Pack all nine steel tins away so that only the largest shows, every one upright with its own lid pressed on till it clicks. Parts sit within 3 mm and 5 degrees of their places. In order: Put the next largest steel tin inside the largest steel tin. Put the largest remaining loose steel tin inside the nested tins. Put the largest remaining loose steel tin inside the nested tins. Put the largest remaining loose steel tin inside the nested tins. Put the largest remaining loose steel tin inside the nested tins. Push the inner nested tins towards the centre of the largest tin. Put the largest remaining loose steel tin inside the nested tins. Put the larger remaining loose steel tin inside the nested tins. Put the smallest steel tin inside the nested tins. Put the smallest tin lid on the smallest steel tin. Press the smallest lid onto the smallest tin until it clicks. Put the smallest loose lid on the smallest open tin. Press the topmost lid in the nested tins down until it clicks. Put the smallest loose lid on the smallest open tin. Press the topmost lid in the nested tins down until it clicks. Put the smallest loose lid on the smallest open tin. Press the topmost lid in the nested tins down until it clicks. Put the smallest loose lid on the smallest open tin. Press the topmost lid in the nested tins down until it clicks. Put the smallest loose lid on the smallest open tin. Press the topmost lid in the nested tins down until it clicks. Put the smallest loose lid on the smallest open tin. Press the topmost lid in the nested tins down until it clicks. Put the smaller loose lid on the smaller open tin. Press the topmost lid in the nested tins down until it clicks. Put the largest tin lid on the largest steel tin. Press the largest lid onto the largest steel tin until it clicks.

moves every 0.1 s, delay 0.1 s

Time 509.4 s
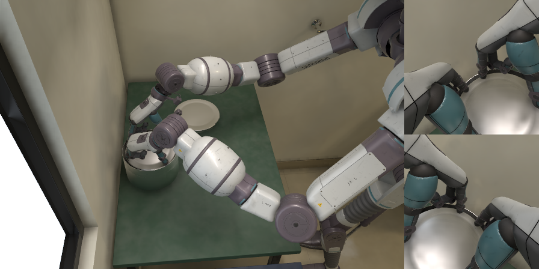C548 R453757480506599485405500468080t522490653i522626654m509554593e571730552 L454758456503599516599500485080t521510653i521375654m509446593e572736386

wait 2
R499506502t499501500
R498506502 L498505502t502497501
Rt498502500
R498506502i499498500 L498505502t502496501
L498505502t502495502i501500500
Rt497503500
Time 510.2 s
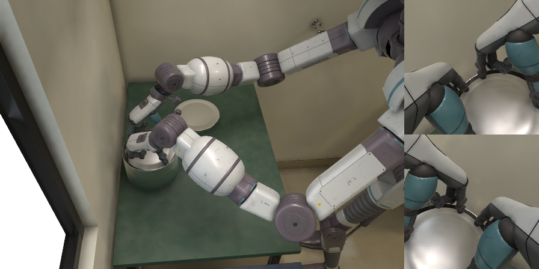C548 R453757480506599485405501468081t523489652i522626654m509554593e570730552 L454758456503599515599500485082t520512652i521374654m509446593e572736386

Rt496504500 Lt503494502
Rt496505501i499496501
Rt496508502i499494502 Lt503494502
Ri500493502 Lt503494502
Ri500491502
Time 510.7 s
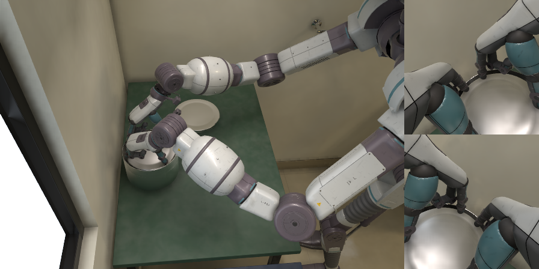C548 R453757480506599485405500468080t522489652i521624654m509554593e570730552 L454758456503599515599500485081t521511653i522374654m509446593e572736386

Rt496507501i500491502 Lt503494502i500501500
Ri500492502
Ri500492502
Rt496506501i500492502 Lt503494502
R499507502501499500500
Ri501493501 Li500503501
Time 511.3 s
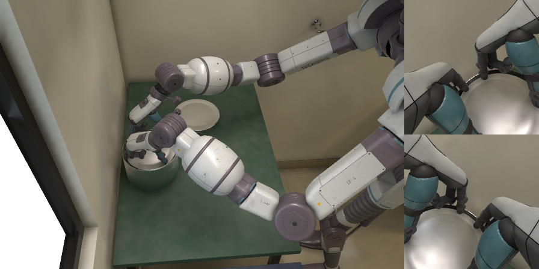C548 R453757480505599485405500468076t521490652i521619656m509554593e570730552 L454758456503599515599499484080t521510653i522374653m509446593e572736386

Ri501495501 Li500505501
Li500506502
Ri500496501 L498505502i501507502
R498507502i500496500 Li501507502
Ri500497500 L497506502t501495501i501507501
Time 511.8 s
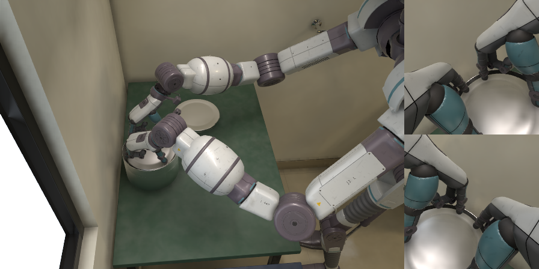C548 R453757480505599485405500468075t521491653i522619656m509554593e570730552 L454758456503599515599500484078t522509653i521377655m509446593e572736386

L498506501
Rt498505501 Lt500496501
Li501505501
Ri499496501 Li501506501
Ri499495501 Lt499496501i500507502
Li500508502
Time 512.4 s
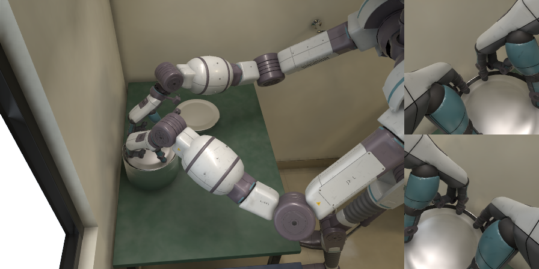C548 R452757481505599485406500467074t521492653i522618656m509554593e570730552 L453757457502599516599500485076t523509653i522380655m509446593e571736387

Rt499504501i500495501 Lt499497501i500509502
hold
Lt499497501
Ri499495501
hold
Lt499497501i501506501
R498508502i499496500 L499507501i501505501
Rt499504500 Lt498497501
